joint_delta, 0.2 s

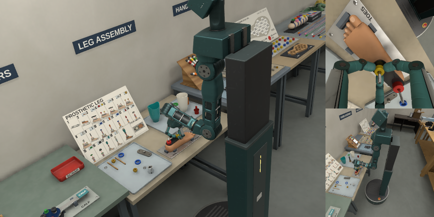R joints -9 -3 112 -40 -99 -109, 374 -22 57, 0 0 -100, -31 95 0, 20, tips 0 -19 135, 15 9 135, -15 9 135. Torso joints 685. Base. Camera -703 992 1119, 65 -57 -50, -71 -69 -14

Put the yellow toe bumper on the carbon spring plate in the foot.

R500499501500500500506t500496500i503502500m497502500 B500500500
